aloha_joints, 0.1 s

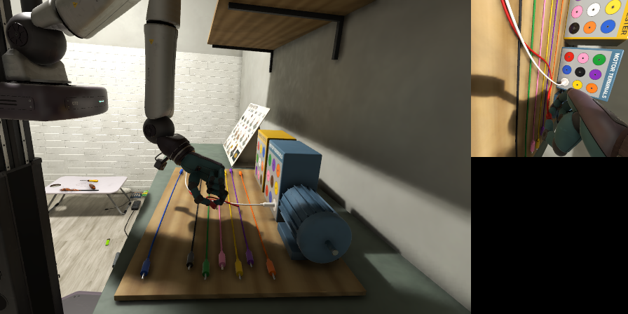R joints 4 64 -2 118 13 -54 -69, 514 -116 884, 29 -71 -64, 85 50 -17, 1, tips 18 36 106, 18 58 109, 6 45 63, -10 43 56, -22 42 50. Torso joints 828. Base. Camera 557 -652 1154, 0 97 -26, 100 1 6
[0.078, 1.117, -0.033, 2.056, 0.222, -0.935, -1.206, 0.01, 0.018, 0.036, 0.106, 0.018, 0.058, 0.109, 0.006, 0.045, 0.063, -0.010, 0.043, 0.056, -0.022, 0.042, 0.050, 0.828, 0.000, 0.000, 0.000]

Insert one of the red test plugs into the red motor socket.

[0.069, 1.108, -0.042, 2.044, -0.016, -0.900, -1.253, 0.00, 0.022, 0.064, 0.085, 0.025, 0.031, 0.084, 0.006, 0.045, 0.063, -0.011, 0.043, 0.056, -0.022, 0.042, 0.050, 0.827, 0.000, 0.000, 0.000]
